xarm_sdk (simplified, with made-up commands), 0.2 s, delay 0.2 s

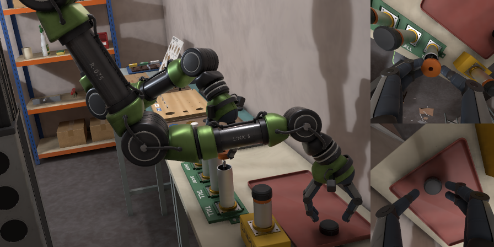R 600 -402 891, -3 1 -100, -83 56 3, 51, tips 0 -34 145, 12 33 146, -12 33 146. L 426 -202 1018, -1 2 -100, 35 -94 -3, 30, tips 0 23 144, 12 -24 146, -12 -23 146. Base. Camera 68 -1099 1439, 27 91 -33, 94 -31 -10
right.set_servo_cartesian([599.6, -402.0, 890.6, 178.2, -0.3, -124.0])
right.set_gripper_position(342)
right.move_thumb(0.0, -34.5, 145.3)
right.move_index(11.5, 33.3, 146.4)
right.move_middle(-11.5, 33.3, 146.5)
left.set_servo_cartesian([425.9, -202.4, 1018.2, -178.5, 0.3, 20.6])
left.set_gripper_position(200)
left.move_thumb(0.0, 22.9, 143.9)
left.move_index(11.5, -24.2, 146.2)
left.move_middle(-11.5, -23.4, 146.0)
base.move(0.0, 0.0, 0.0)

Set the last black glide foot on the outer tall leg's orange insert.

right.set_servo_cartesian([599.6, -399.8, 891.5, 178.2, -0.3, -124.0])
right.set_gripper_position(343)
right.move_thumb(0.0, -33.8, 145.1)
right.move_index(11.5, 34.0, 146.4)
right.move_middle(-11.5, 32.9, 146.5)
left.set_servo_cartesian([426.1, -200.5, 1017.5, -178.6, 0.3, 20.6])
left.set_gripper_position(102)
left.move_thumb(0.0, 1.3, 135.1)
left.move_index(11.5, -4.3, 139.3)
left.move_middle(-11.5, -3.4, 139.0)
base.move(0.1, 0.0, 0.0)
